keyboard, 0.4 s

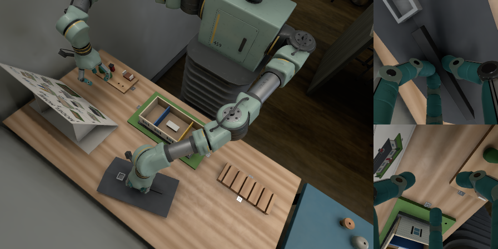R -311 691 544, 1 100 0, 57 0 82, 57, tips 0 -36 146, 31 18 146, -32 18 147. L -100 805 120, -21 97 -15, 32 22 92, 6, tips 0 16 145, 5 -7 143, -5 -6 144. Base. Camera 859, 10 89 44, 99 -11 0

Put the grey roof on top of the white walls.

L> d8 r56 w17 e1 z22 index 1 1 1 middle -1 1 1
